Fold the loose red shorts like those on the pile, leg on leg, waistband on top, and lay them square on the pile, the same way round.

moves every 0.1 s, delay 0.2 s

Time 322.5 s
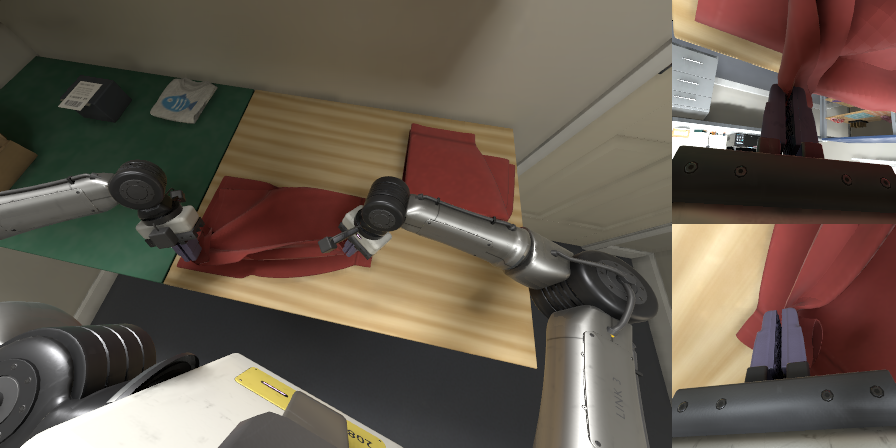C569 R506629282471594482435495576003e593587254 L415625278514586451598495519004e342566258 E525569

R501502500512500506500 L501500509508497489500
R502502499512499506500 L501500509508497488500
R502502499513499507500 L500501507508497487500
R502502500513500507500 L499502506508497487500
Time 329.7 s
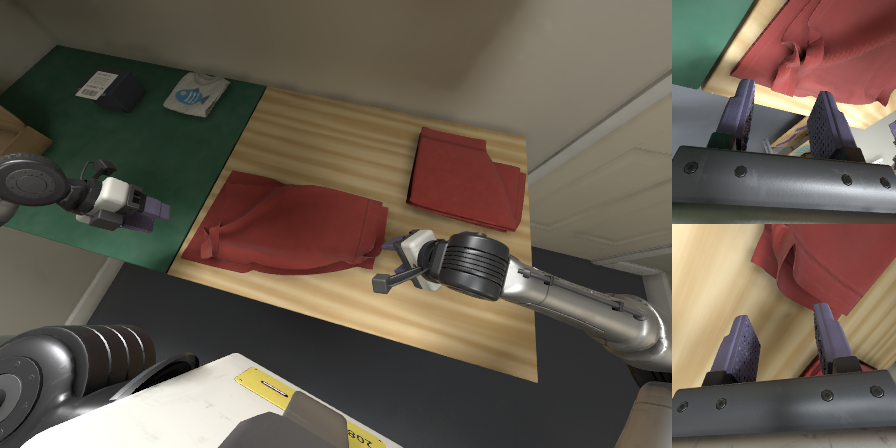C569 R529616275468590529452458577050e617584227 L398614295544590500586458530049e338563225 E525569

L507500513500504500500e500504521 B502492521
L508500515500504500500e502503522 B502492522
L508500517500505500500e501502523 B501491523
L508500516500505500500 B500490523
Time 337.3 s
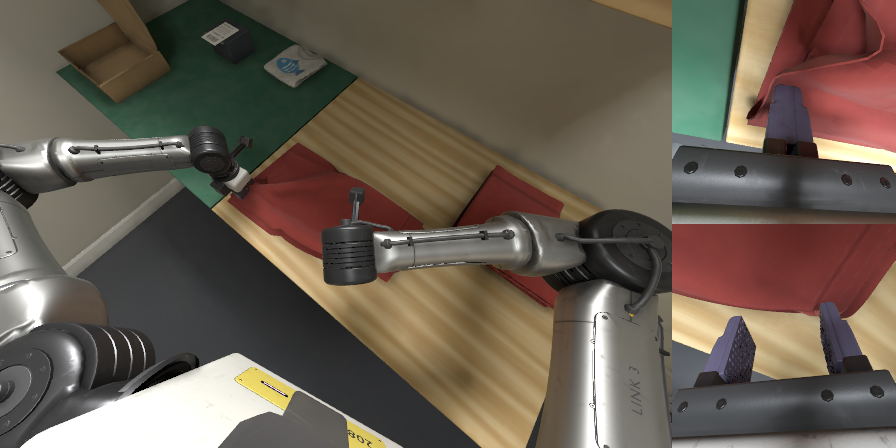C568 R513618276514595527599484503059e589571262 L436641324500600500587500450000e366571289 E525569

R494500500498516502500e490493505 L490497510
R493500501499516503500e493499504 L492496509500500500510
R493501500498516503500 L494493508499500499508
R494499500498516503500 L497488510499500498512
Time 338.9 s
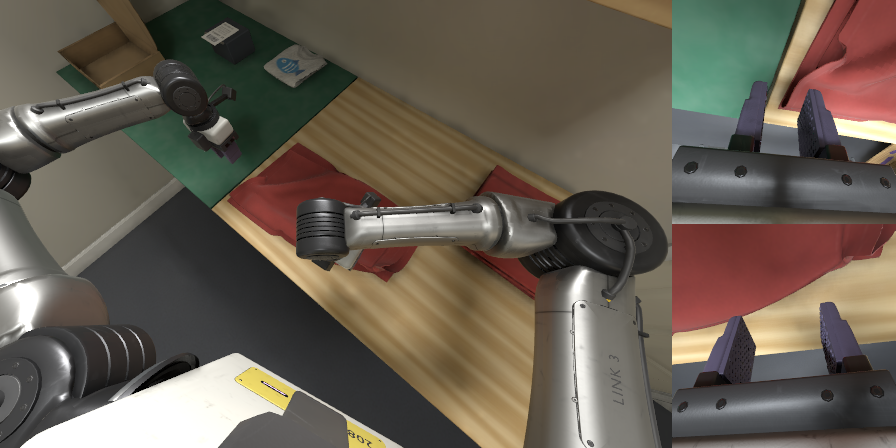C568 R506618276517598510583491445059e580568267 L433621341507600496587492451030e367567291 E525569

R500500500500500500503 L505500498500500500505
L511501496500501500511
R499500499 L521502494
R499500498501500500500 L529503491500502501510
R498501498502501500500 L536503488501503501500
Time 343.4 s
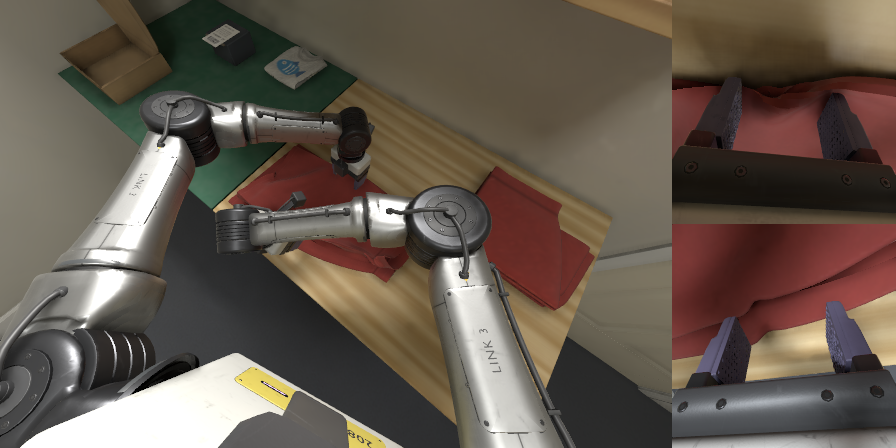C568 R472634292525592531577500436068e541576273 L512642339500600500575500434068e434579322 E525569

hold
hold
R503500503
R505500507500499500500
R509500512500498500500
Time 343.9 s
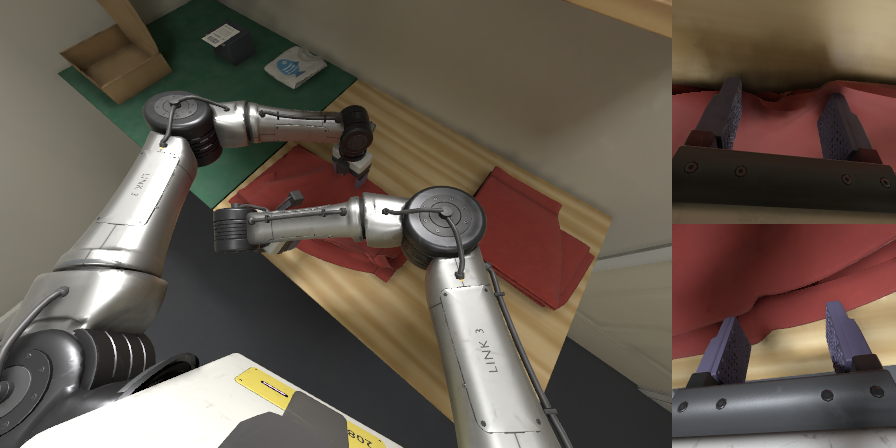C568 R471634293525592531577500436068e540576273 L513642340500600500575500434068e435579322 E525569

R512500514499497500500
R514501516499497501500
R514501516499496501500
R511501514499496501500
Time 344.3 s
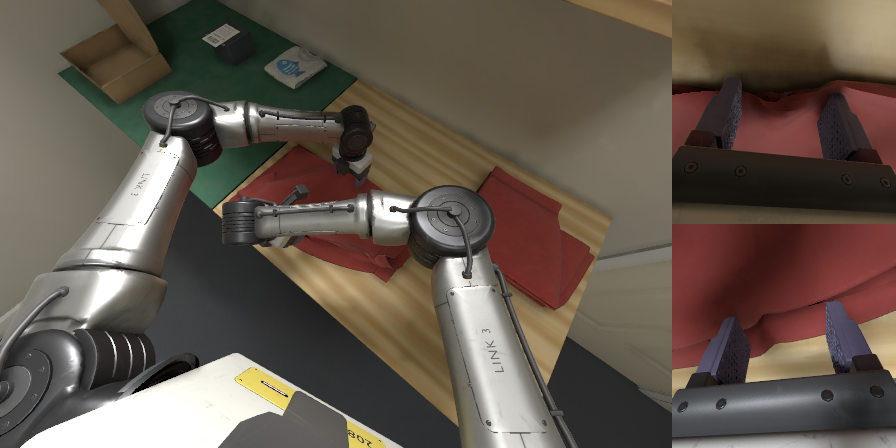C568 R475634297525592531579500438068e543576273 L513642340500600500575500434068e435579322 E525569

R509501511499497501500
R506503507499498501500
R504506505
R503510503
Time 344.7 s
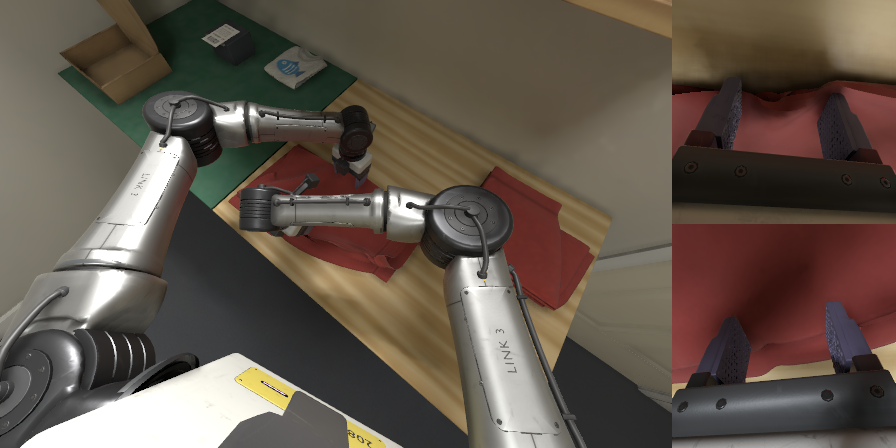C568 R479635303522593531582500442068e548576273 L513642340500600500575500434068e435579322 E525569

R502512502
R502511501
R501508501
R500504501e499499500
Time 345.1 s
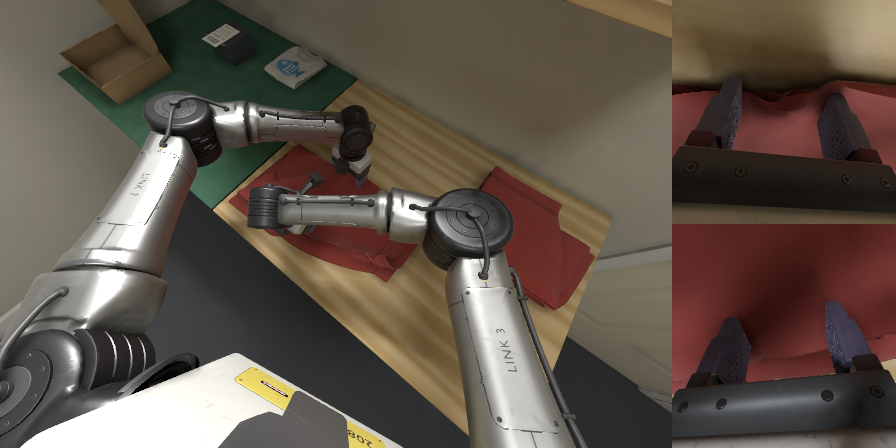C568 R481638304521593531582500443068e549578273 L513642340500600500575500434068e435579322 E525569

R499502499 L500500499
R498500498 L499500499
R497500496 L498501498
R496500496 L498500498
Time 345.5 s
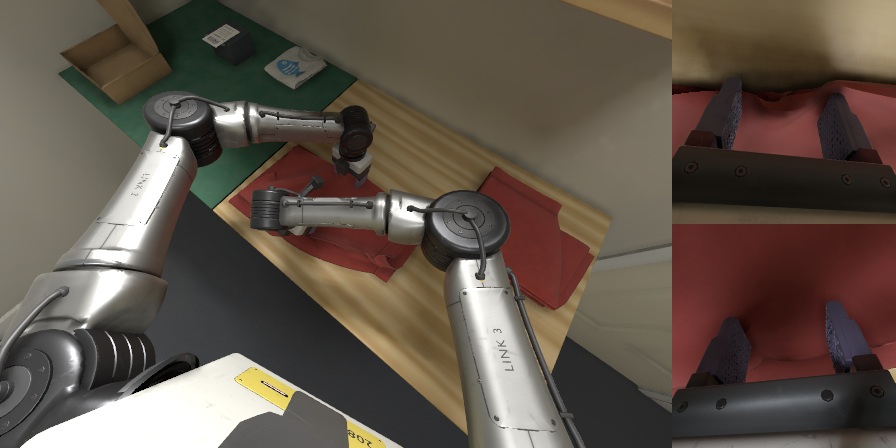C568 R481641304521593531582500443068e549579273 L513642339500600500575500434068e435579322 E525569

R496500495 L498500497
R496500495 L498500498
R495500495 L498500498
R495500495 L498500498
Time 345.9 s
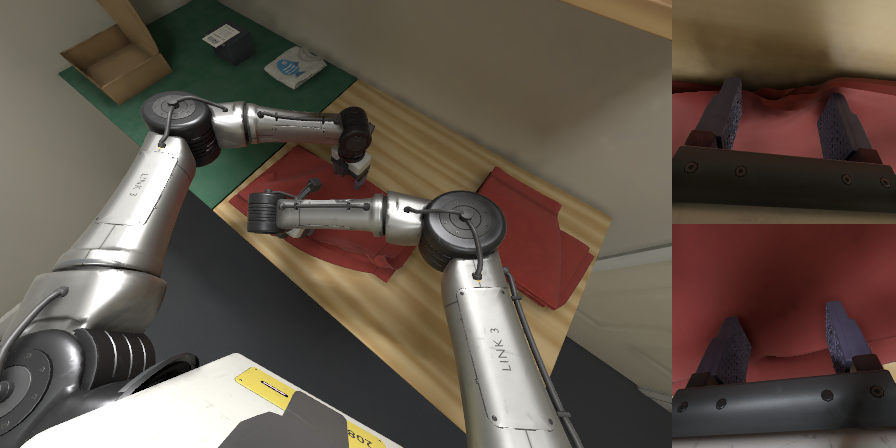C568 R479641303521593531582500443068e548579273 L512643339500600500575500434068e434579322 E525569

R495500495 L498500498
R496500495 L498500498
R496499496
R497497497
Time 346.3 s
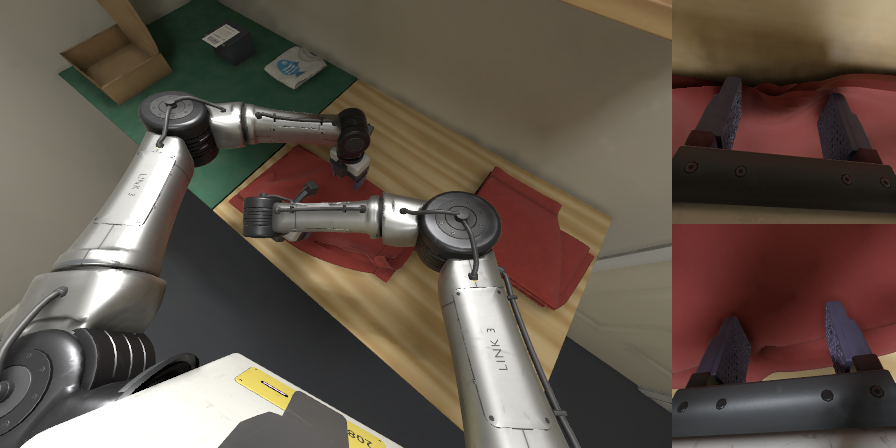C568 R478641301521593531582500443068e546579273 L511643338500600500575500434068e433579321 E525569

R498495497
R499492498
R499489499
R498490499
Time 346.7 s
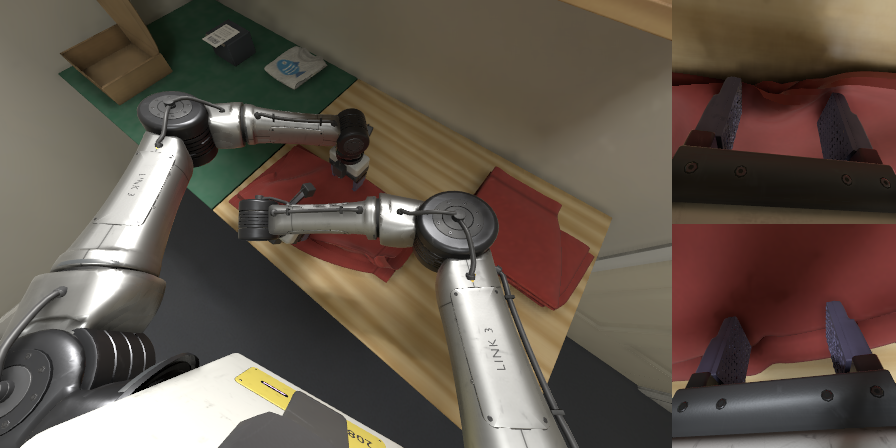C568 R476640299521593531582500443068e546579273 L511643337500600500575500434068e433579321 E525569

R498493497
R496496495
R495499494
R494500493
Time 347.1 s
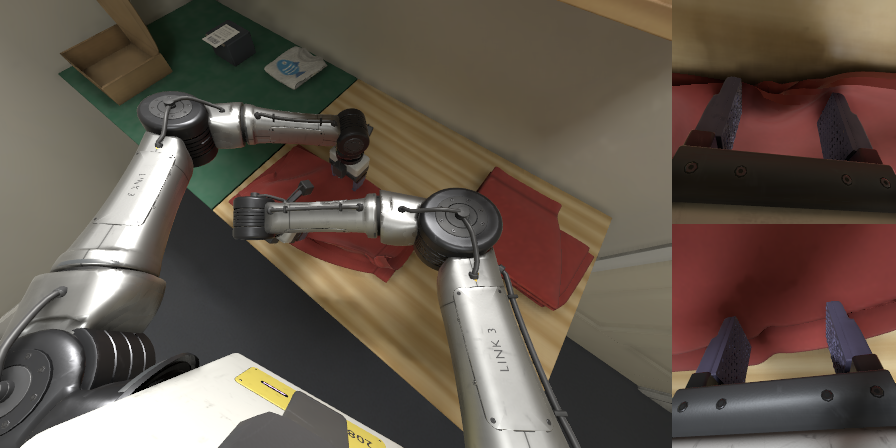C568 R476636298521593531582500443068e545577273 L511643338500600500575500434068e433579321 E525569

R493501493e494499500
R493501493e494499500
R495502495e495500500
R498503497
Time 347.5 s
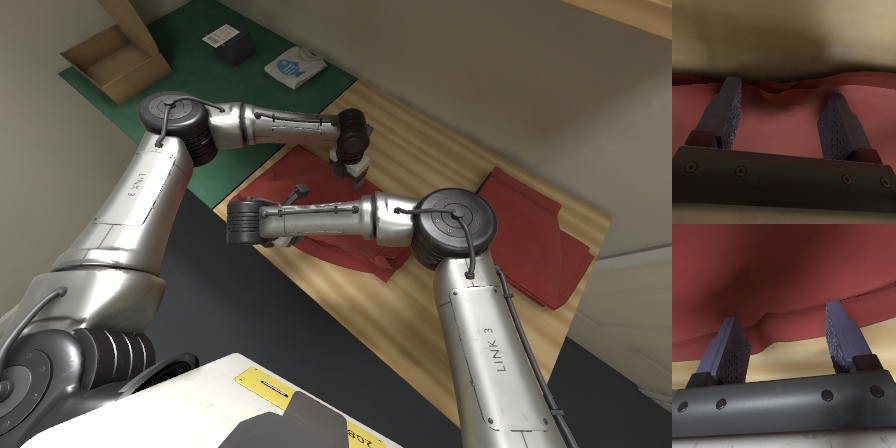C568 R473636296521593531582500443068e543577273 L511642337500600500575500434068e433579321 E525569

R499504499
R500505500
R500506500
R500505500
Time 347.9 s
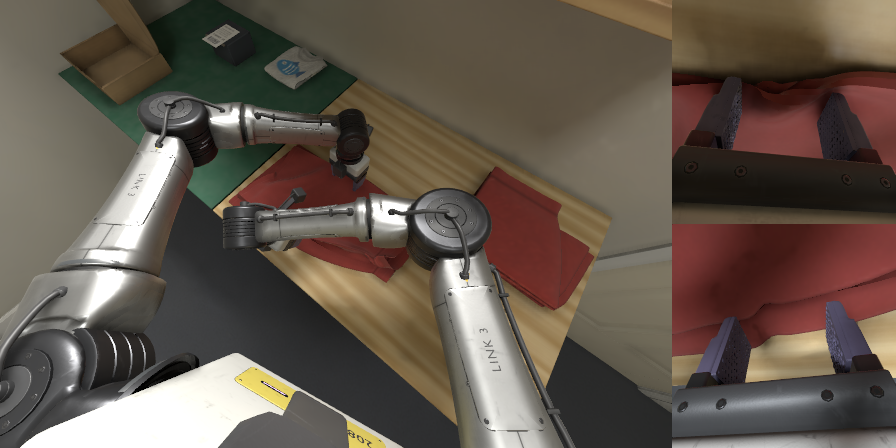C568 R472637294521593531582500443068e542578273 L511643337500600500575500434068e433579321 E525569

R500504500
hold
hold
hold
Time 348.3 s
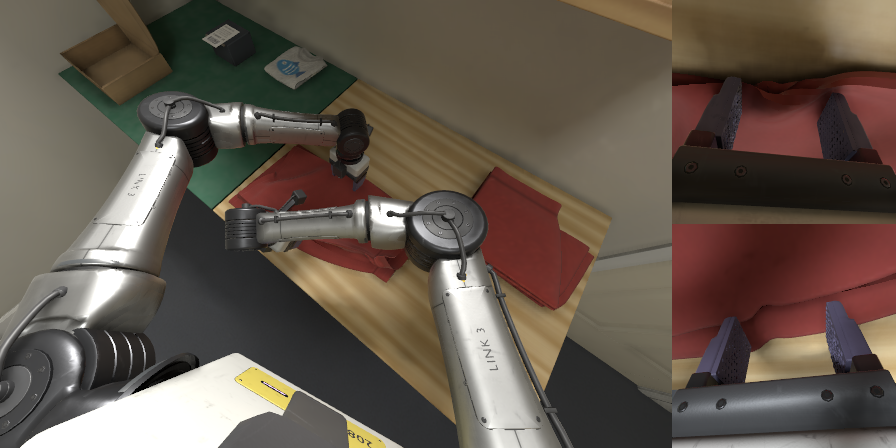C568 R472639294521593531582500443068e542579273 L511643337500600500575500434068e433579321 E525569

R501498501500500499495 L500499500
R502496502500500500489 L500497500
R503493504500500500500 L500495500
R505492506500500500487 L500494500
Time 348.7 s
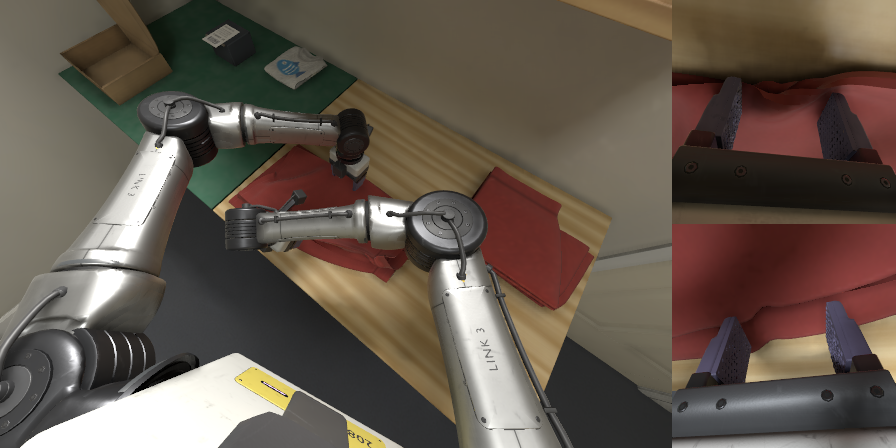C568 R472639294522593531582500443067e542579273 L511642337500600500575500434068e433579321 E525569

R506492507 L500492499
R507494507500500500496 L499492499
R507498508 L499492500
R508501509500500500496 L500493500
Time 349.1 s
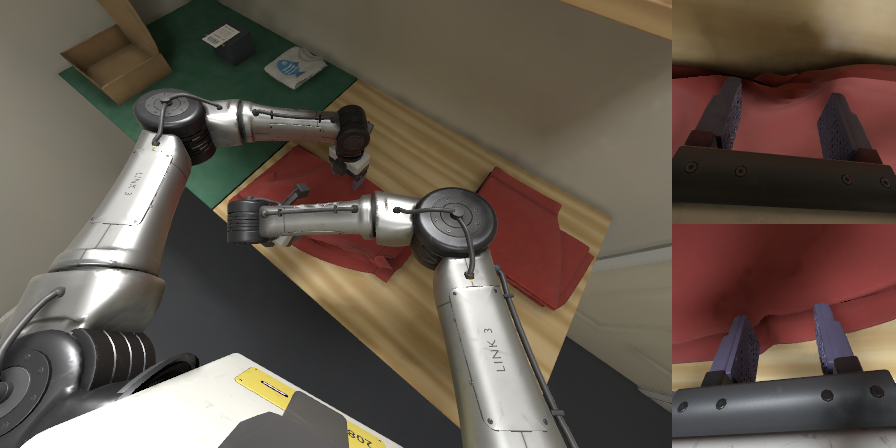C568 R474635297521593531582500443047e544577273 L511640337500600500575500434068e432578322 E525569

R508503508 L500494500
R507505507
R503507504 L500499500
R501509502
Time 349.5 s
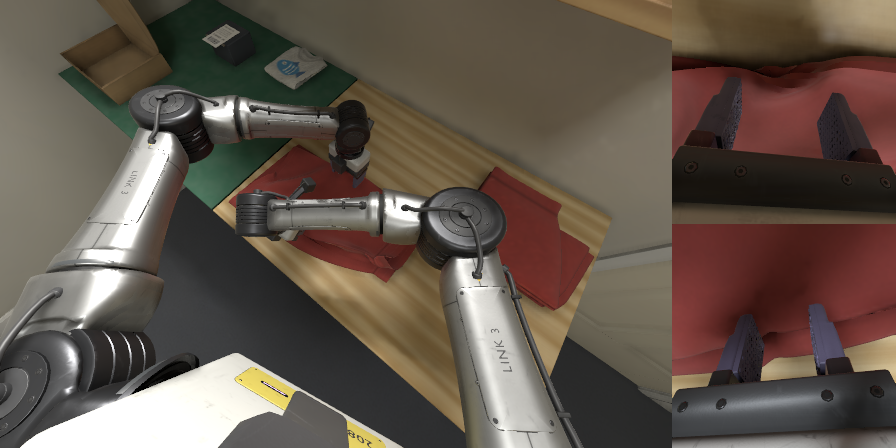C568 R477636300521593531582500443042e546577273 L511637337500600500575500434068e432576322 E525569

R500510500
R500510500e498502500
R500509500
R500506500
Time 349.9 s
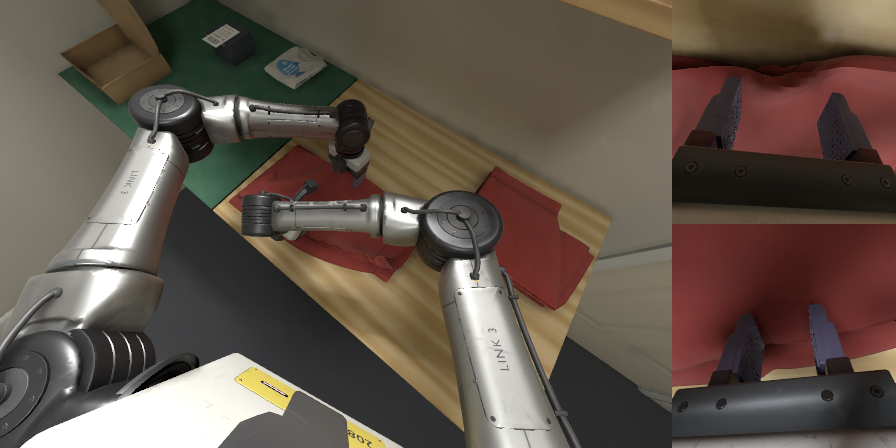C568 R478640301521593530582500443042e547579273 L511637337500600500575500434068e432576322 E525569

R500503500
R500501500
R500501500500500500494
hold
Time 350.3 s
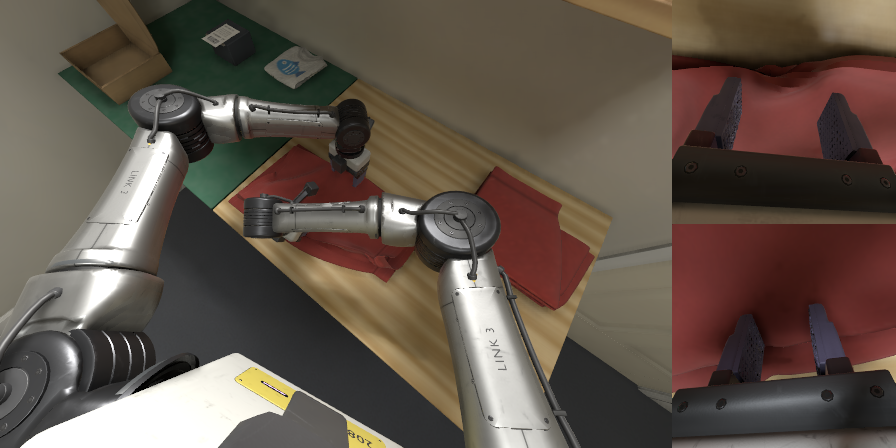C568 R478642301521593531582500443042e546579273 L511636337500600500575500434068e432576322 E525569

R500500500
hold
hold
hold
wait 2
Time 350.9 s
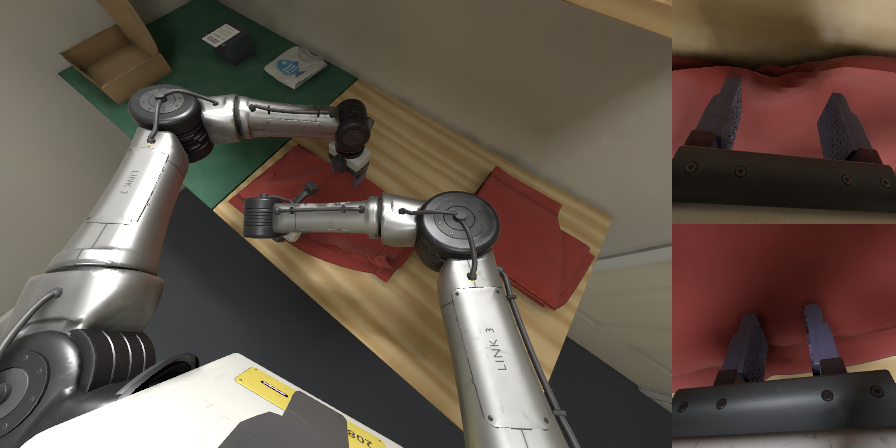C568 R478642301521593531582500443036e546579273 L511637337500600500575500434068e432576322 E525569

hold
hold
hold
hold
hold
hold
hold
hold
hold
hold
hold
hold
hold
hold
hold
hold
hold
hold
hold
hold
hold
hold
hold
hold
hold
hold
hold
hold
hold
hold
hold
hold
hold
hold
hold
hold
hold
hold
hold
hold
hold
hold
R500500500500500500494
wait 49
R500500500500500500494
hold
R500500500500500500494
hold
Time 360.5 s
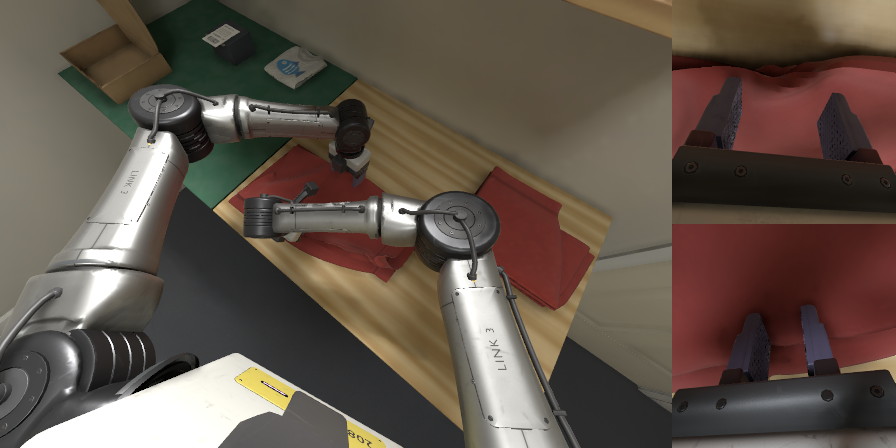C568 R478642301521593531582500443030e546579273 L511637337500600500575500434068e432576322 E525569

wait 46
R500500500500500500493
hold
hold
R500500500500500500504
hold
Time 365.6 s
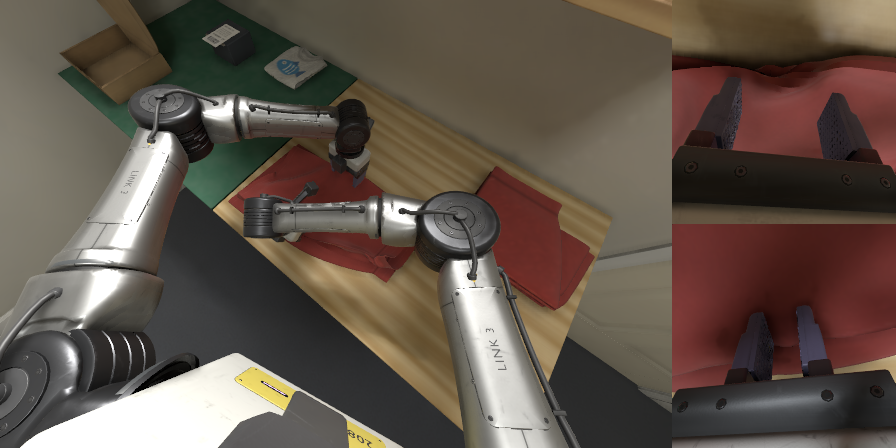C568 R478642301521593531582500443025e546579273 L511637337500600500575500434068e432576322 E525569

hold
R500500500500500500494
hold
R500500500500500500494
hold
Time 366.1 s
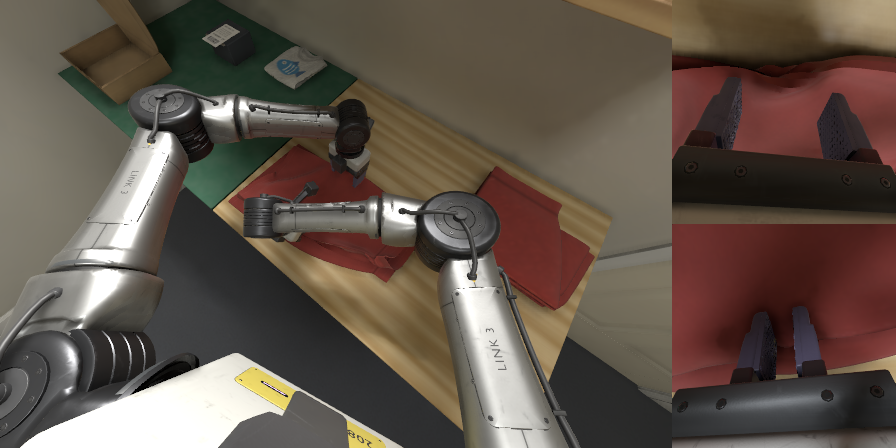C568 R478642301521593530582500443019e546579273 L511637337500600500575500434068e432576322 E525569

R500501500500500500497
hold
R500501500500500500495
R500500500500500500495
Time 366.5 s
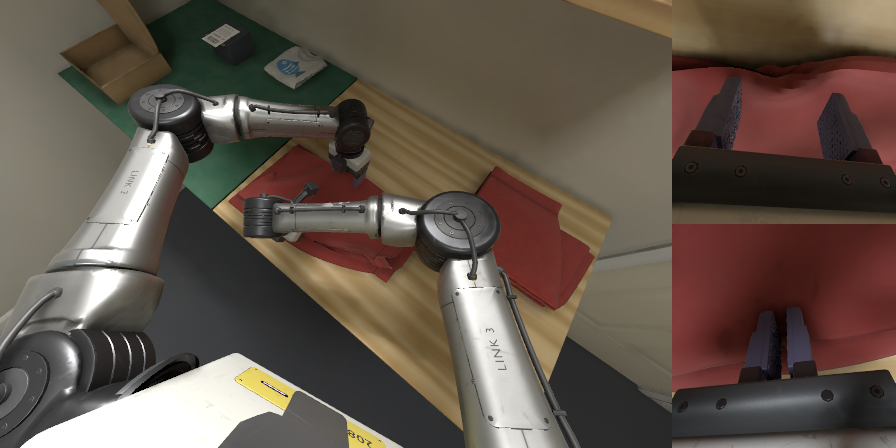C568 R478642301521593530582500443010e546579273 L511637337500600500575500434068e432576322 E525569

hold
hold
hold
R500501500500500500490
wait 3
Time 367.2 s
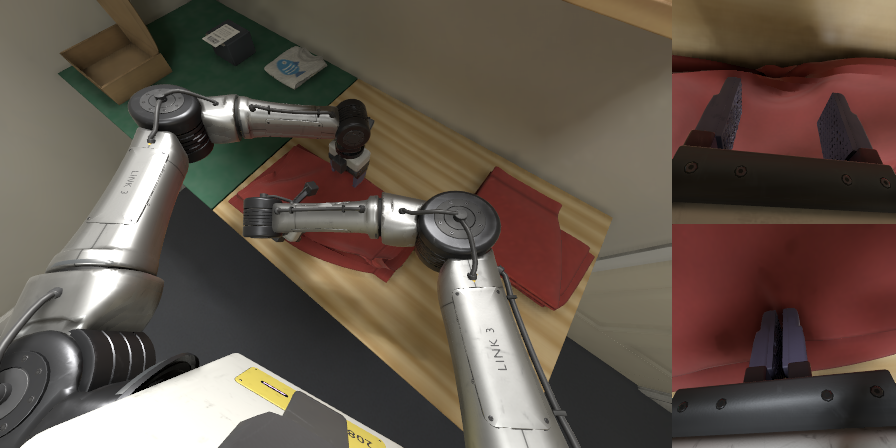C568 R478641301521593531582500443004e546579273 L511637337500600500575500434068e432576322 E525569

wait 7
R500500500
R500498500
R500495499
R500494499
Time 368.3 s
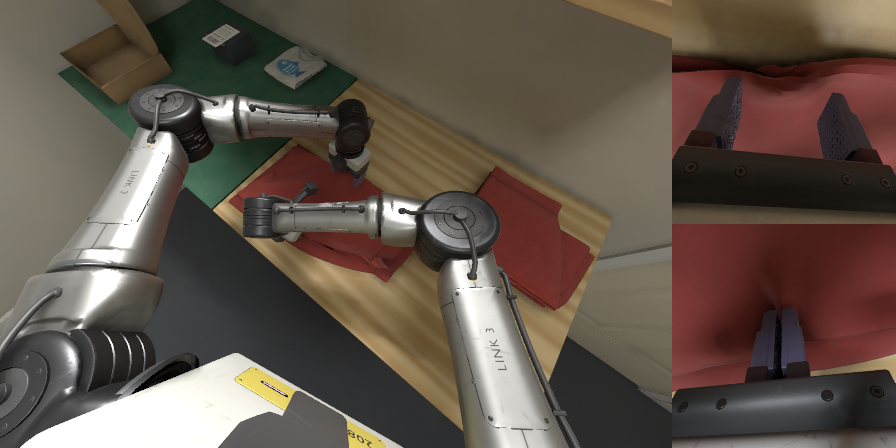C568 R478641301521593531582500443003e546579273 L511637337500600500575500434068e432576322 E525569

R499494499
R499495499
R498497497
R497499496
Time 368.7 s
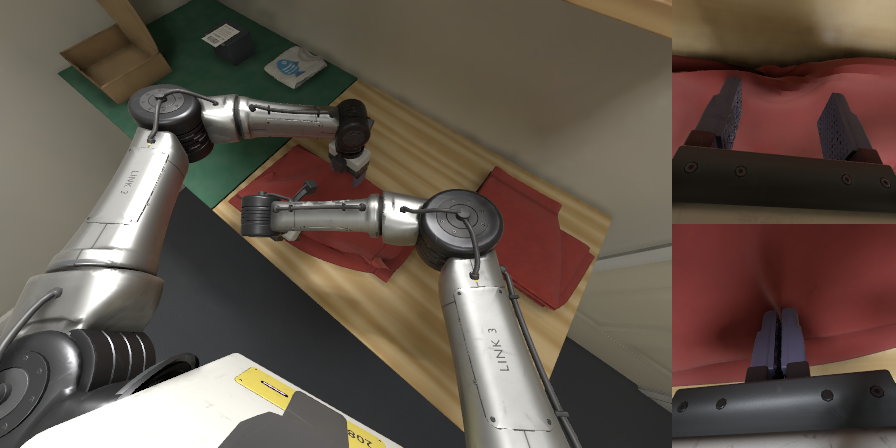C568 R478639301521593531582500443003e546578273 L511637337500600500575500434068e432576322 E525569

R495500495
R494500494
R493500493
R493500492
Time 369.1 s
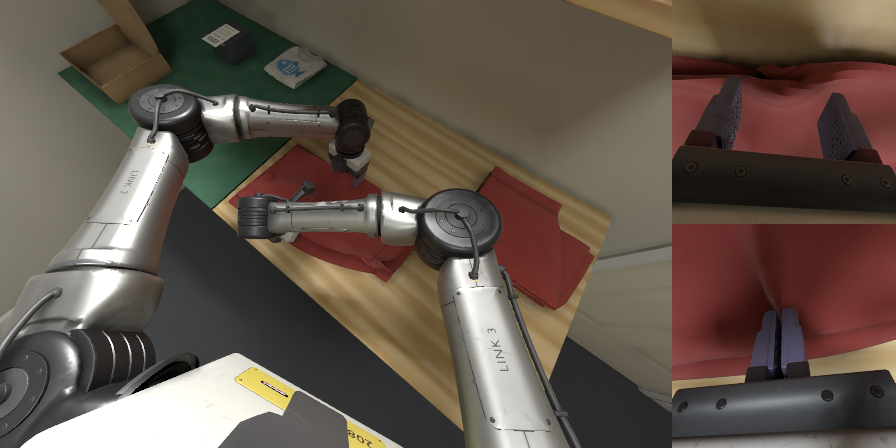C568 R476638299521593531582500443003e545578273 L511637337500600500575500434068e432576322 E525569

R493500493
R494500494
R495500495
R497500497
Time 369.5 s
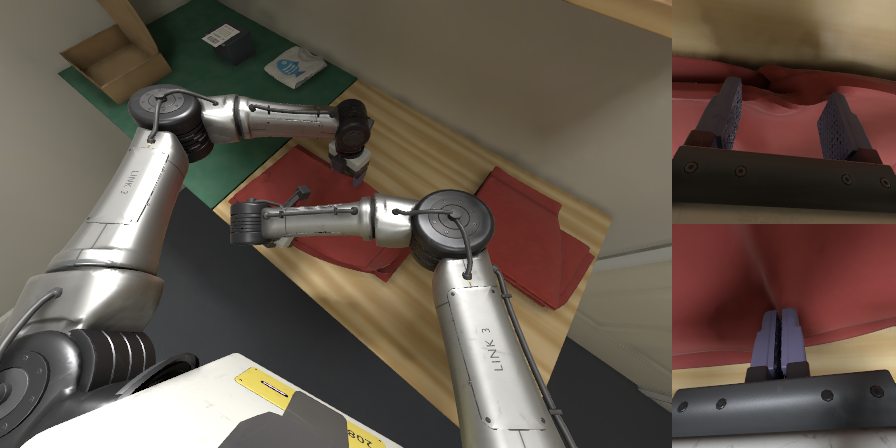C568 R474638296521593531582500443003e543578273 L511637337500600500575500434068e432576322 E525569

hold
hold
R500500500
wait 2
L500502499
L500505499
L500507499
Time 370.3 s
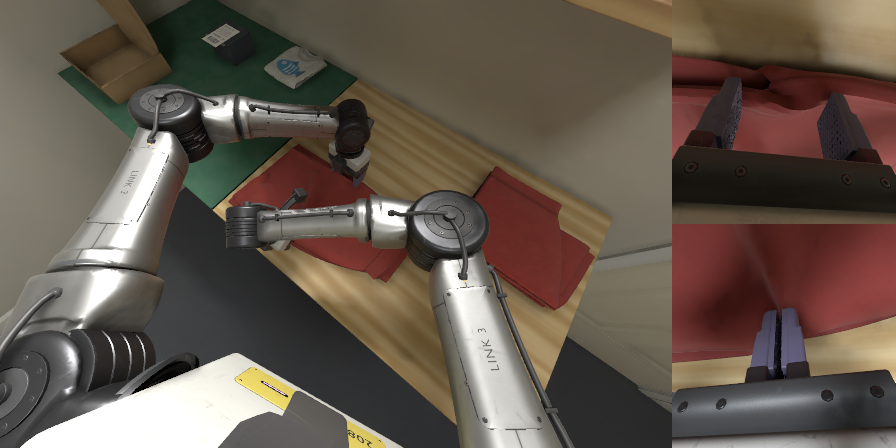C568 R472638295521593530582500443003e542579273 L511637337500600500575500434068e432576322 E525569

L500508499
L500509498
L500509498
L500509498
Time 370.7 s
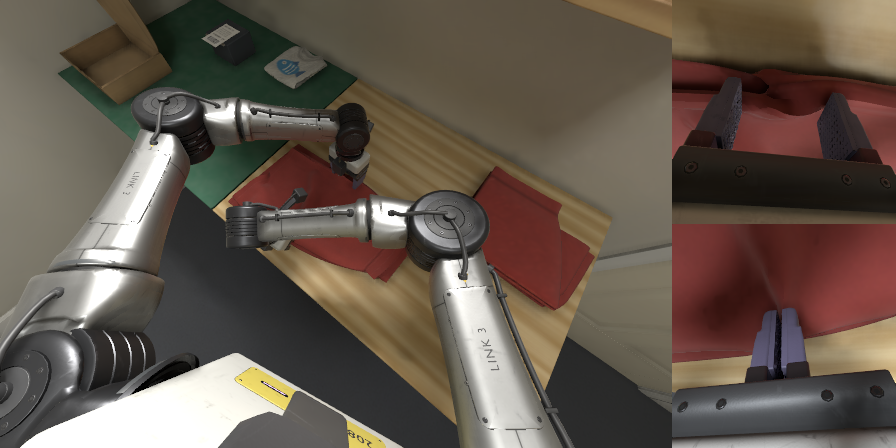C568 R472638295521593530582500443003e542579273 L511639337500600500575500434068e432577322 E525569

L501508499
L500507499
L500504500
L500502500
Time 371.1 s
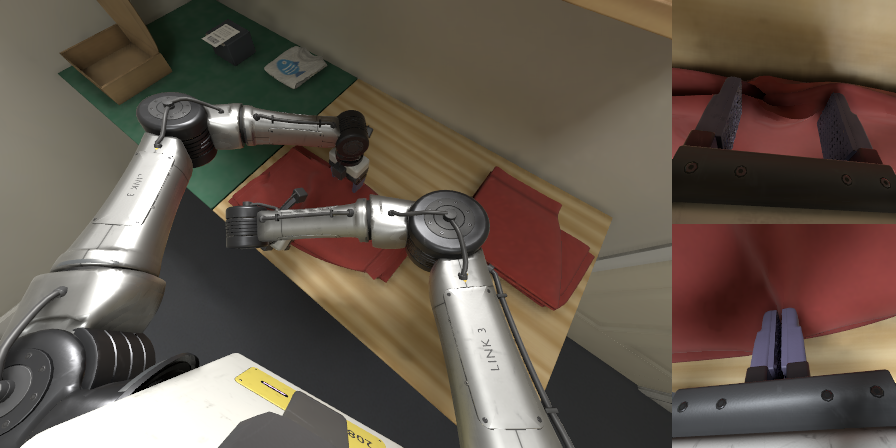C568 R472638295521593530582500443003e542579273 L511643336500600500575500434068e432579321 E525569

hold
L500501499500500500495
L500501500
hold
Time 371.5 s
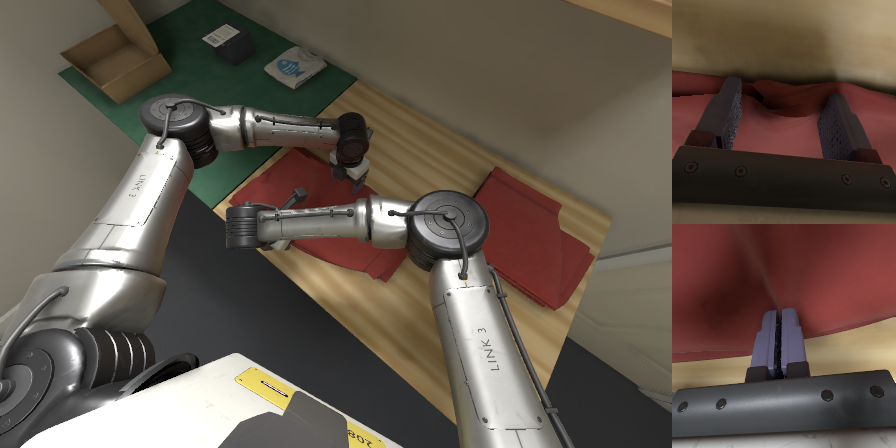C568 R472638295521593530582500443003e542579273 L511644336500600500575500434068e433580321 E525569

hold
L500501500500500500495
hold
L500501500500500500497
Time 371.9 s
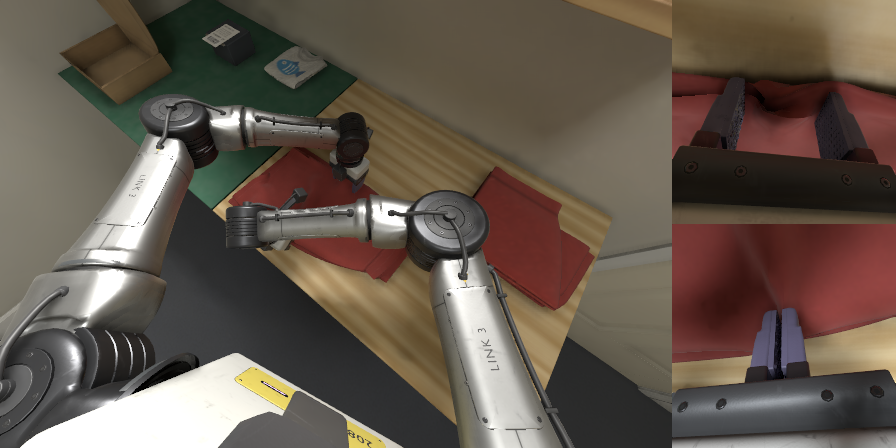C568 R472638295521593530582500443003e542579273 L511644336500600500575500434059e433580321 E525569

hold
L500501500500500500497
hold
L500501500501500500495
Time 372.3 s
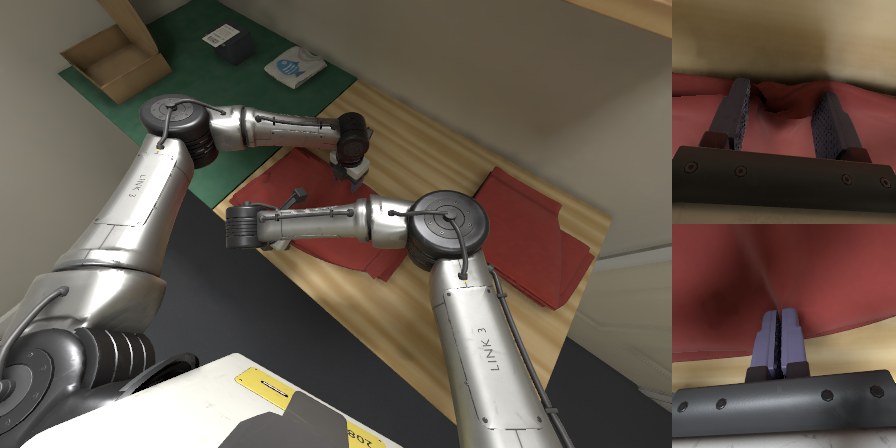C568 R472638295521593530582500443003e542579273 L511644336500600500575500434053e433580321 E525569

hold
L500501500500500500500
L500501500500500500494
hold
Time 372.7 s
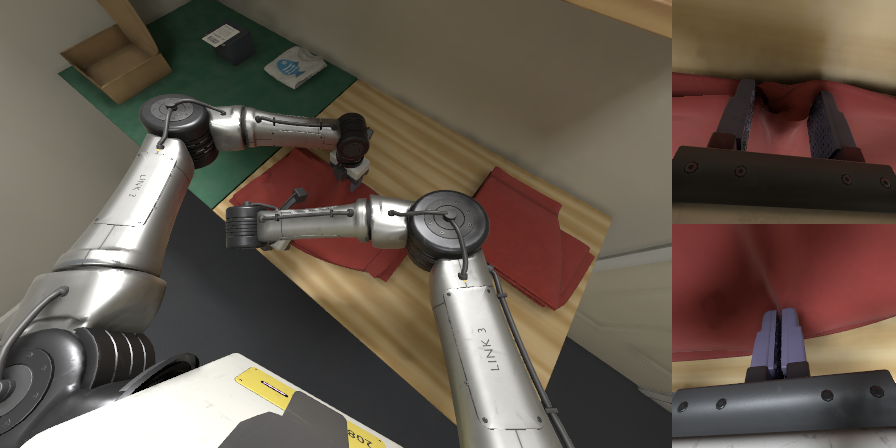C568 R472638295521593530582500443003e542579273 L511644336500600500575500434048e433580321 E525569

hold
L500501500500500500495
hold
L500501500500500500495
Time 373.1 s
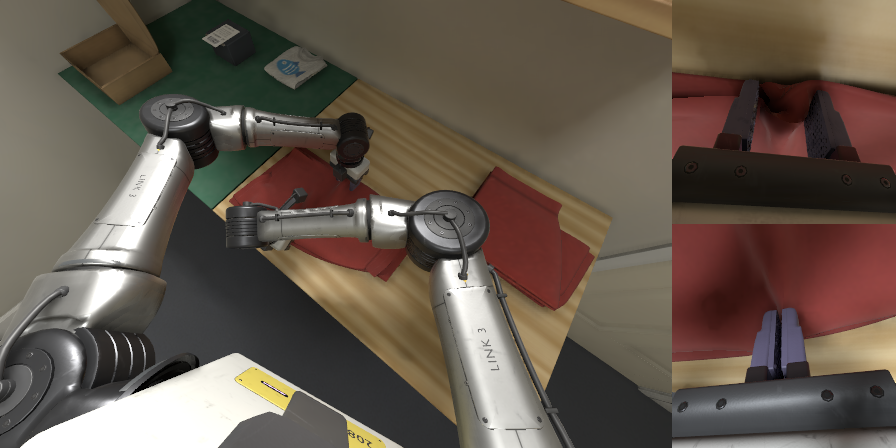C568 R472638295521593530582500443003e542579273 L511644336500600500575500434039e433580321 E525569

hold
L500501500500500500494
hold
L500501501500500500495
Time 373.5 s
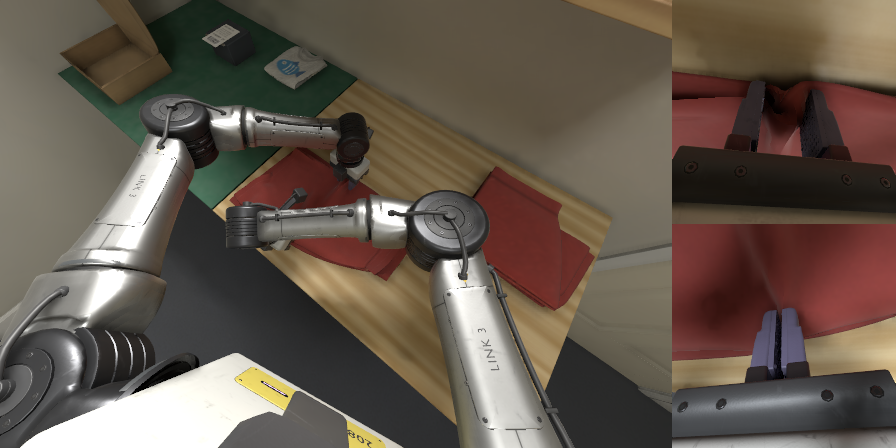C568 R472638295521593531582500443003e542579273 L511644336500600500575500434029e433580321 E525569

hold
hold
L500501500500500500494
hold
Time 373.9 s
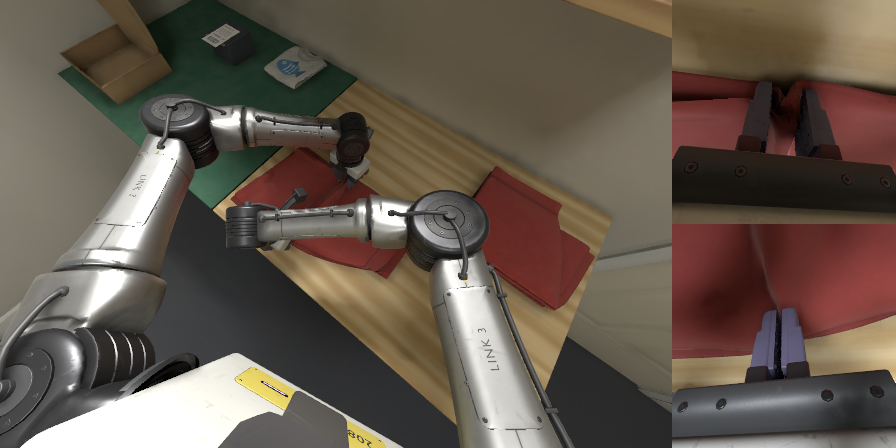C568 R472638295521593530582500443003e542579273 L511644336500600500575500434023e433580321 E525569

L500501500500500500495
hold
L501501501500500500493
L501501501500500500493
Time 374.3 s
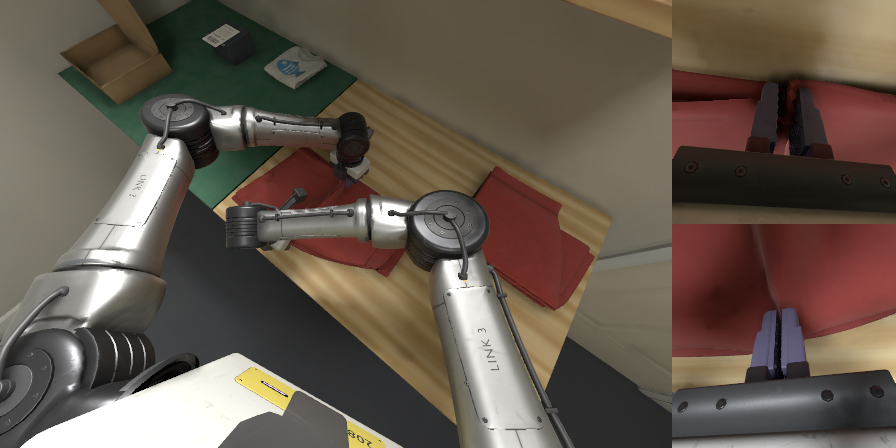C568 R472638295521593530582500443003e542579273 L511644336500600500575500434014e433580321 E525569

L500501501500500500494
L500501501500500500494
L500501501500500500495
hold
hold
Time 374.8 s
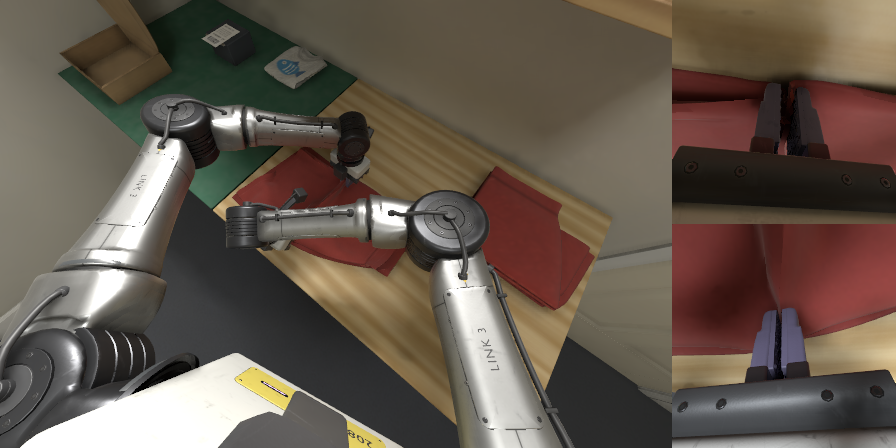C568 R472638295521593530582500443003e542579273 L512644337500600500575500434010e433580321 E525569

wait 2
R501501501
R502502502
R503503503
R503504503
R503503503 L500500501
R503502503500500500517 L500499501
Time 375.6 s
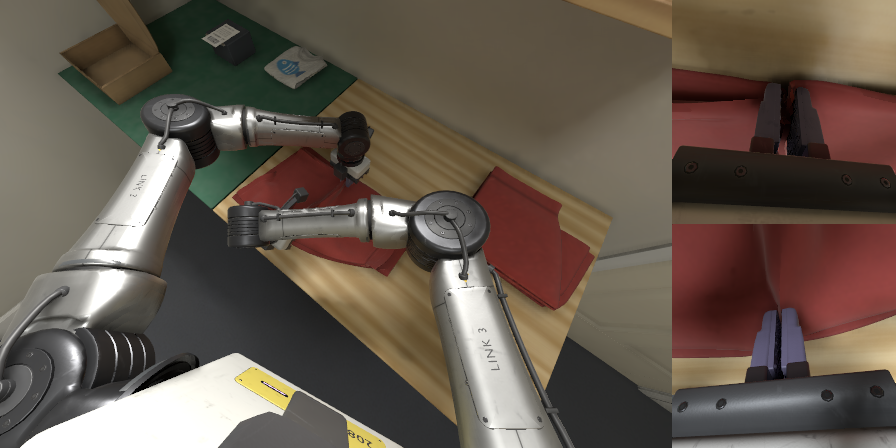C568 R473639296521593530582500443003e543579273 L512644337500600500575500434010e433580321 E525569

hold
R501500501500500500527 L501498501
hold
R500498500500500500537 L500497500
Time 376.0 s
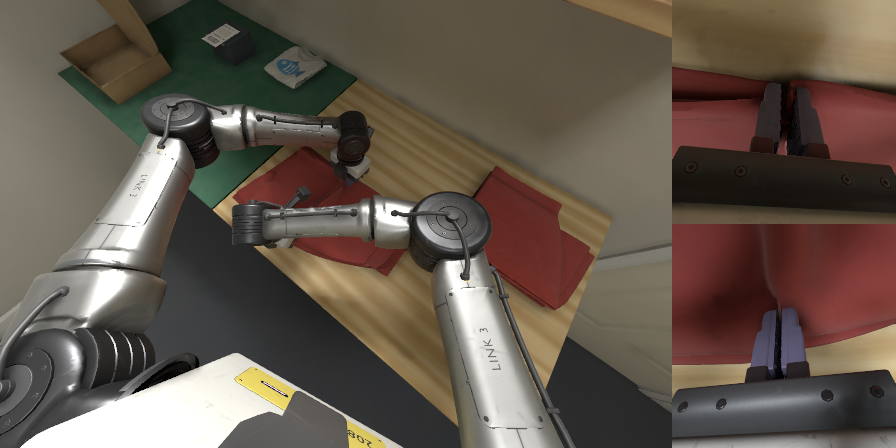C568 R474640297521593530582500443003e544580273 L512643337500600500575500434010e433580321 E525569

R500497500 L500497500
R500497500500499500528 L500497501
R499497499497498502500 L501498501
R498497498494498504518 L501498500
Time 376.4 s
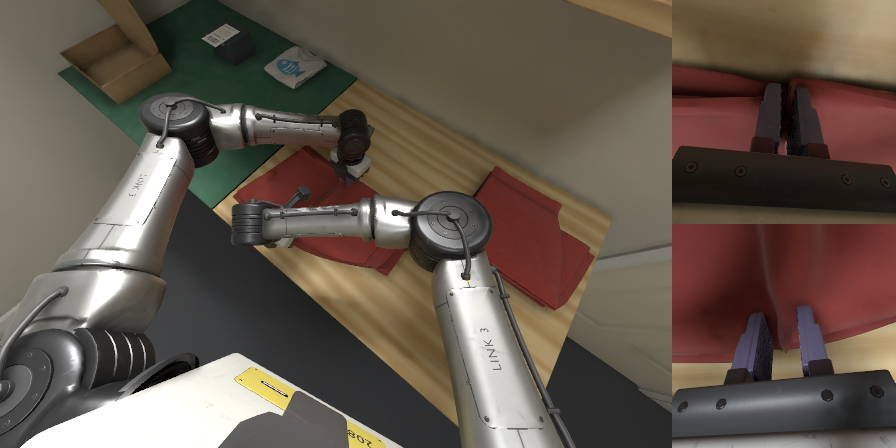C568 R474639297521593530582500443030e544579273 L512642337500600500575500434010e433579321 E525569

R498497497493497505500e507499500 L501498500
R498497496493497505508 L500498501
R497497496493497505500 L500497501
R496498495493497504500 L500497500
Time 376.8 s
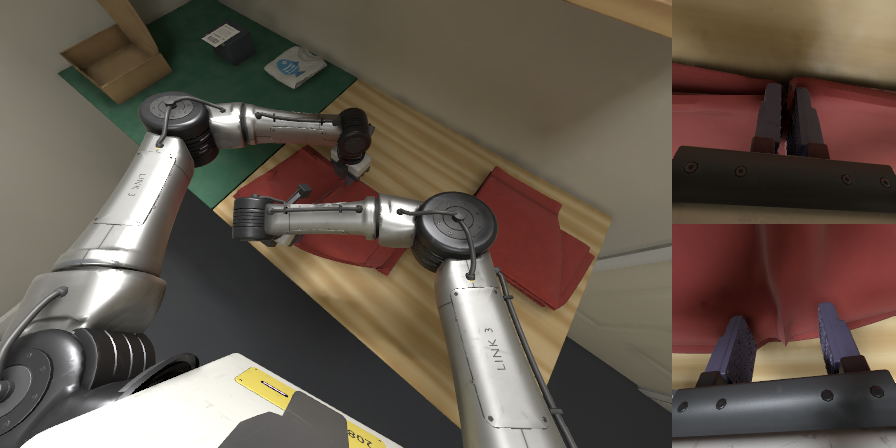C568 R473638296516596525584500446057e546579273 L512641337500600500575500434010e433579321 E525569

R497500496495498503500 L500497500
R497501497 L500498500
R498503498 L501498501
R498503498 L500498501
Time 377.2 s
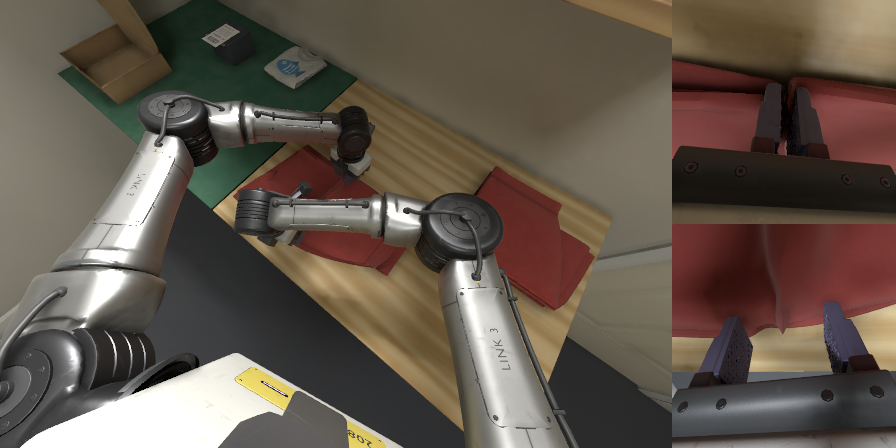C568 R472637294510598516586500449064e547580273 L512640337500600500575500434010e433579322 E525569

R499504499 L500498500
R500505500 L500498500
R501507501
R501507500
